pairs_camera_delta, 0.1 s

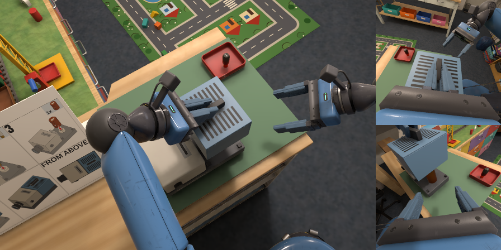R 219 -33 692, -78 16 61, 10 -92 37, 80. L 41 -35 615, 75 -20 63, 52 77 -37, 14. Camera 807, -8 -38 -92

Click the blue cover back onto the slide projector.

R: position x=+3 y=-1 z=-1 rotation rx=+0.0 ry=+0.1 rz=-0.1 | L: position x=+1 y=+0 z=+2 rotation rx=+0.2 ry=+0.0 rz=+0.5 grip=-14
